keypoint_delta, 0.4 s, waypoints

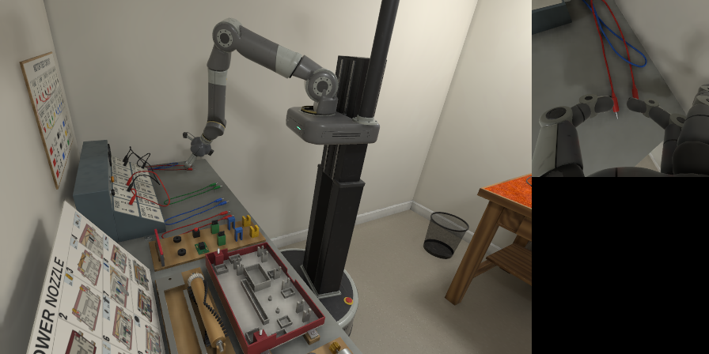R -361 572 1329, -55 81 21, 12 -17 98, 20, tips 0 -23 158, 30 124 157, 0 20 160, -30 125 157. Base. Camera 609, 3 43 90, 100 -6 0

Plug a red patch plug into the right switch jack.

R501533499500498504498500496t500499499i500500500m500500500 B500500500
